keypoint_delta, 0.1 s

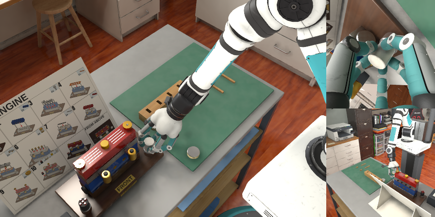R -35 881 562, -51 84 -17, 50 13 -85, 29, tips 0 -22 147, 20 -13 144, 9 22 145, -9 20 146, -24 -5 147. Base. Camera 951, 1 78 63, 100 -1 0

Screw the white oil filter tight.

R501500502511505488487495509t500514493i492520493m493489495r499479491l522492490 B500500500
